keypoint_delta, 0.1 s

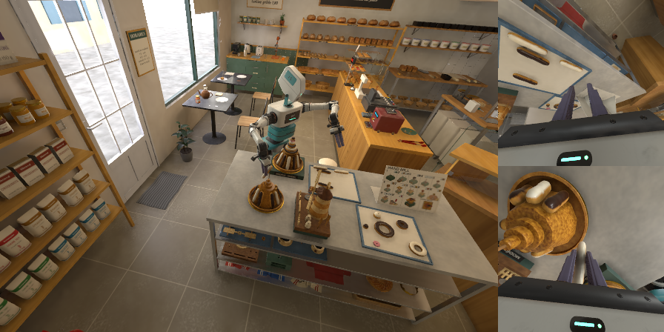R 175 1049 1190, 17 98 7, -39 0 92, 24. L 856 980 1512, 34 78 -53, 84 0 54, 31. Base. Camera 1202, 3 64 77, 100 -5 0

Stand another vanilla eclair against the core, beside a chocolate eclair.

R470508492503498488530498486 L500500500 B500500500
